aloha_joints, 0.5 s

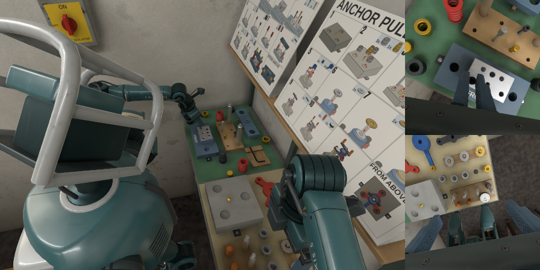R joints 116 33 -89 107 -65 98 -104, 383 -97 1122, 0 0 -100, 0 -100 0, 110. L joints 100 119 -108 121 -109 62 23, 300 538 911, 39 12 -91, 30 -95 0, 12. Torso joints 386. Base. Camera 202 -268 1605, 9 72 -69, 99 -16 -3
[1.752, 2.078, -1.891, 2.113, -1.896, 1.085, 0.410, 0.11, 2.024, 0.572, -1.551, 1.864, -1.126, 1.708, -1.813, 1.00, 0.386, 0.000, 0.000, 0.000]

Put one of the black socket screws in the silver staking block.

[1.763, 2.071, -1.971, 2.094, -1.940, 1.025, 0.422, 0.00, 2.024, 0.569, -1.551, 1.861, -1.126, 1.709, -1.813, 1.00, 0.386, 0.000, 0.000, 0.000]
